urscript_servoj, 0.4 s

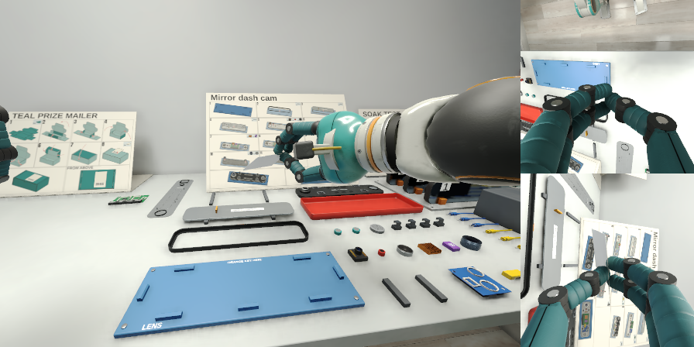R joints 35 61 -43 136 -6 -59 73, 501 -168 195, 94 25 -24, 23 5 97, 0, tips 0 -5 145, 12 7 146, -12 7 146. L joints 66 59 -34 104 101 -99 -46, 424 170 216, -10 -36 -93, 23 90 -37, 0, tips 0 6 145, 12 -3 146, -12 -3 146. Torso joints 486. Base. Head -17 18. Camera 198 -27 266, 91 -28 -31, -29 -96 0
servoj([0.6076, 1.0669, -0.7500, 2.3706, -0.1000, -1.0324, 1.2659]) # right
rq_move(255) # right
set_thumb([0.000, -0.005, 0.145]) # right
set_index([0.012, 0.007, 0.146]) # right
set_middle([-0.012, 0.007, 0.146]) # right
servoj([1.1462, 1.0211, -0.5975, 1.8110, 1.7682, -1.7309, -0.8095]) # left
rq_move(255) # left
set_thumb([0.000, 0.006, 0.145]) # left
set_index([0.012, -0.003, 0.146]) # left
set_middle([-0.012, -0.003, 0.146]) # left
set_torso([0.486])
set_base([0.000, 0.000, 0.0000])
set_head([-0.2976, 0.3139])

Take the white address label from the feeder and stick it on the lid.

servoj([0.6077, 1.0667, -0.7502, 2.3726, -0.1004, -1.0343, 1.2654]) # right
set_thumb([0.000, 0.005, 0.140]) # right
set_index([0.012, -0.002, 0.143]) # right
set_middle([-0.012, -0.002, 0.142]) # right
servoj([1.1451, 1.0226, -0.5964, 1.8131, 1.7691, -1.7307, -0.8092]) # left
set_thumb([0.000, 0.005, 0.144]) # left
set_index([0.012, -0.001, 0.146]) # left
set_middle([-0.012, -0.001, 0.146]) # left
set_base([0.025, 0.071, 0.0569])
set_head([-0.2950, 0.3154])
